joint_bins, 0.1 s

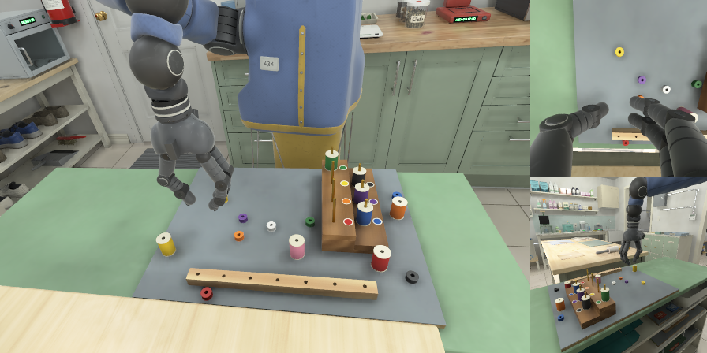R joints 124 24 -113 110 -69 27 75, 697 -28 121, 0 4 -100, -18 98 4, 33, tips 0 -28 177, 15 27 178, -15 27 178. Torso joints 483. Camera 1080 271 509, -73 -30 -61, -32 94 -9

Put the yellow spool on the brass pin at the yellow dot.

128 130 123 122 128 128 119 55 128 128 128 128 128 128 128 128 128 128
